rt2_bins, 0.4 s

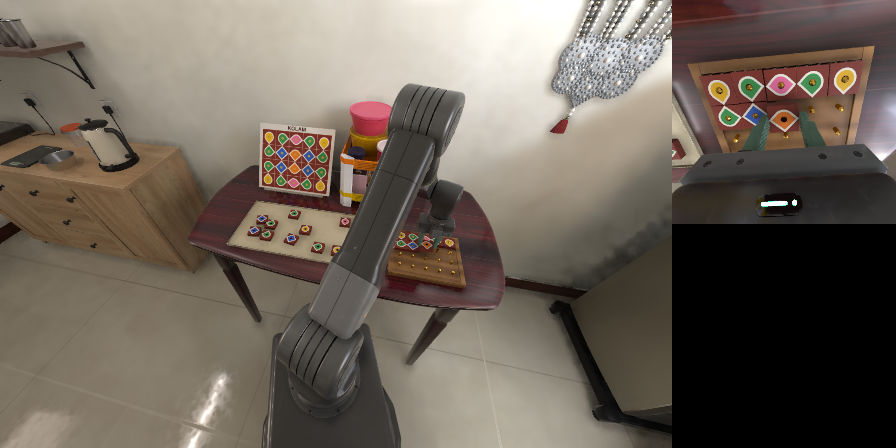R 435 -406 60, 0 0 -100, -32 -95 0, 43. Base. Camera -88 -11 733, 70 -8 -71, -11 -99 0

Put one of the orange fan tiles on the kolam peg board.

0 128 128 120 128 128 128 173 128 128 128
